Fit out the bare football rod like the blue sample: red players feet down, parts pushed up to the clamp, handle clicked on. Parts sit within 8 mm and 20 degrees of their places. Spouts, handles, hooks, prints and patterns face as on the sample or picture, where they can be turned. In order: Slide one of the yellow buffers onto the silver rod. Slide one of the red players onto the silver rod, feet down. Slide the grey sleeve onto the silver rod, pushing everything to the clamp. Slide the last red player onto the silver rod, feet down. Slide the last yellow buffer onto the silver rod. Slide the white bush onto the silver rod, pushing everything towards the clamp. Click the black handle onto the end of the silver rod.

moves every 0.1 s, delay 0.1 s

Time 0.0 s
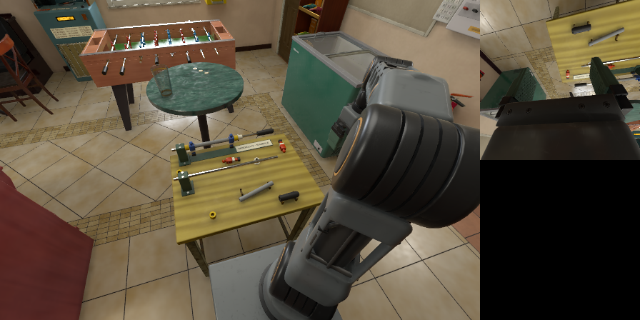C549 R581600358500600500403500475094e540536285

hold
R500503500
R500509500e500509500
R500517500e500518500
R500523500e500522500
R500525500e500521501
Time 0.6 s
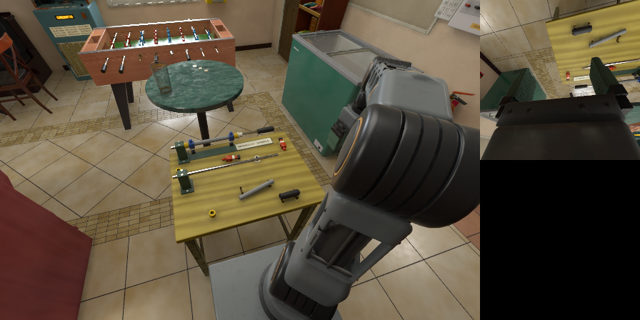C549 R581601358500600500403500475094e540536285

R500523500e500520500
R500520500e500520500
R500519500e500520500
R500516500e500520499
R500508500e499515499
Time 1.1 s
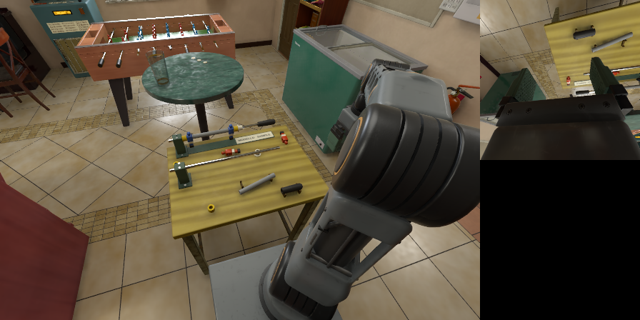C549 R581601358500600500403500475094e540536285

hold
hold
hold
hold
R492505499500500500460
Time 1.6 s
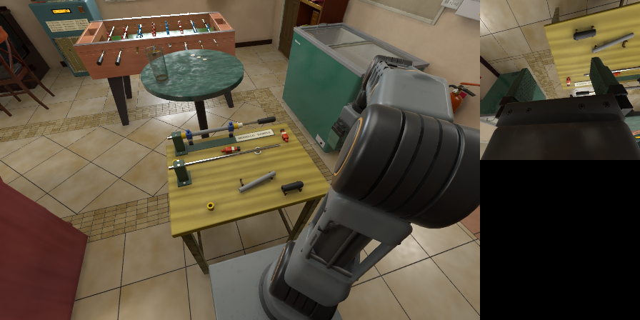C549 R581600358500600500403500475094e540536285

R482511497499501499460
R467518495500504497460
R455525494502507495500
R448529493505510493461
R446531493508512492500
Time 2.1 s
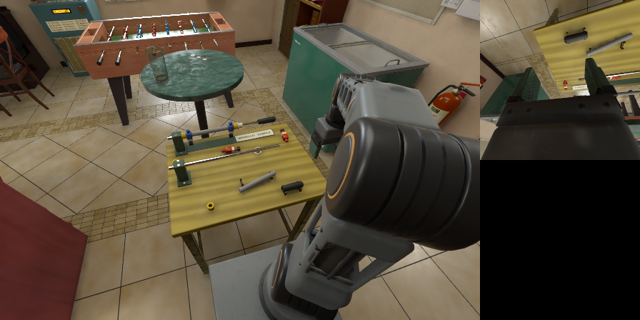C549 R562611355508600502402508485070e535535277

R446531493511513494500
R446531494513512495500
R445531494513511497500
R444531494513510500500
R444531494512508502500
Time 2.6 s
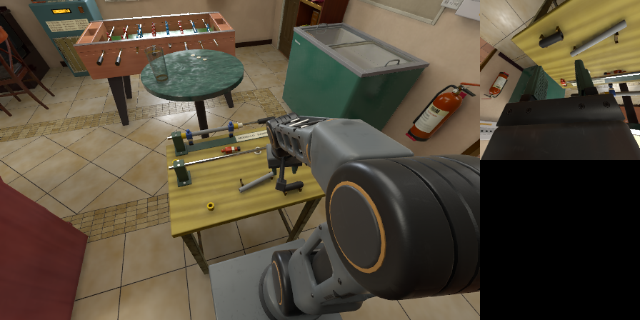C549 R532628352519596522402517510049e535535270

R444531494510506502500
R443532494509505503500
R443532495508504504500
R443532495507503504500
R443532495507503504500
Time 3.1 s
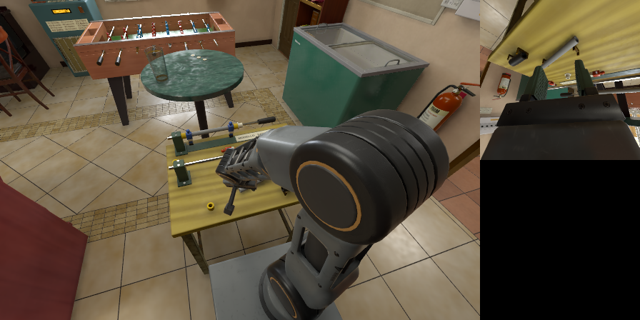C549 R501645349518592536403511521049e525537285

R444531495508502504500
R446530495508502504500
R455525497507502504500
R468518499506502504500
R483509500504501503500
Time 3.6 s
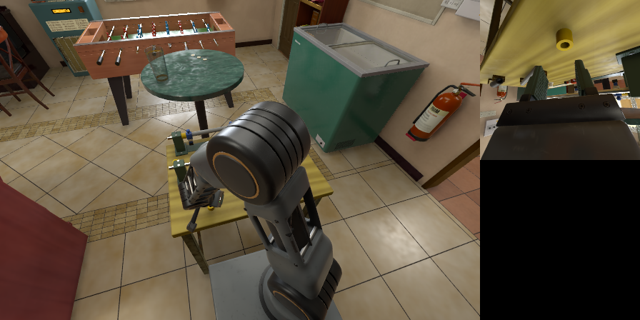C549 R476660346514587547404502526049e505544295

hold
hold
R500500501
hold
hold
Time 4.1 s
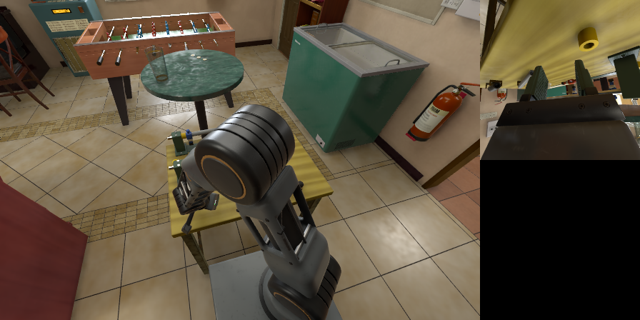C549 R474660346513587548404500526049e503545296

hold
R491498502501500500500
R481496504
R474496505
R474497505500499500500
R482499503
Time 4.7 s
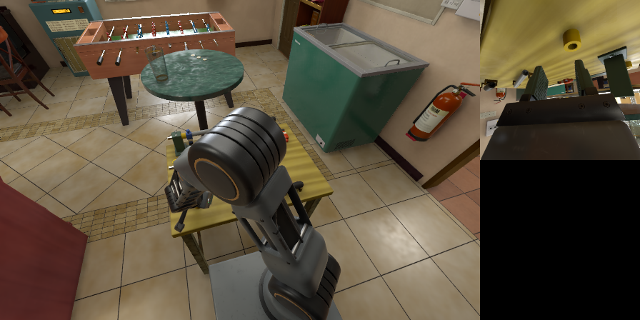C549 R465659348513586549403500526049e499547296

hold
R499500501499500500500
hold
hold
hold
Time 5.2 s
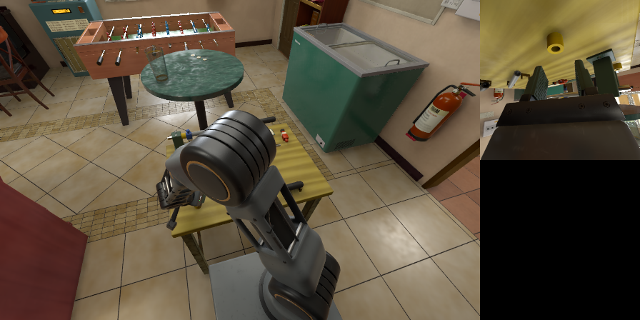C549 R462659349513587548403500526049e498548297

R501508500
R501516500
R501520500
R500519499500500500460
R500515499500500501460
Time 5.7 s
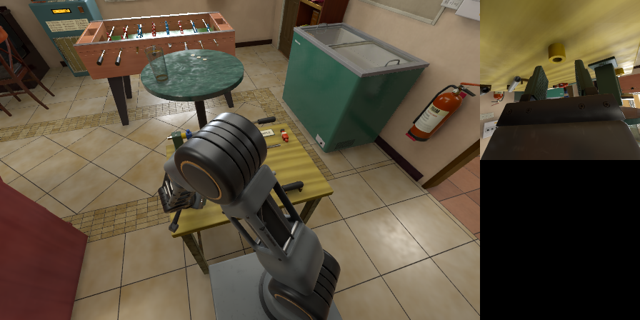C549 R463666349513587548403500526049e494552300

R500509500500500501460
R501504500500500500500
R500501500
R500500500500500500460
hold
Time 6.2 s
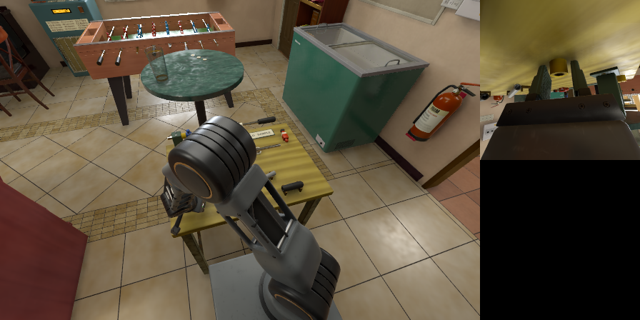C549 R463669349513587548403500526027e492553301

hold
hold
R500495500
R501491501500501500500
R506491504498503498500
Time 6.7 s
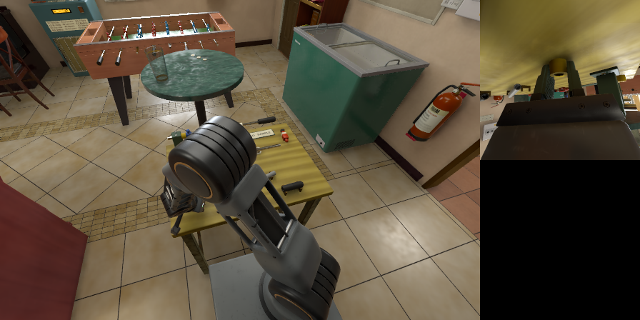C549 R463668349513587548403500526025e494552300

R514494509495507497500
R528493517491513496500
R542490523488519496500
R549490525484522498500
R551490524483523501500
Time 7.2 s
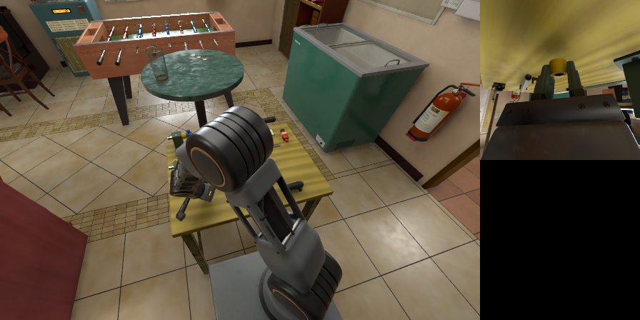C549 R477663357527592529412511547025e502550307

R553490522482524505500
R554490521482524509500
R552490520484523513500
R551491519485522516500
R551491520487522520500
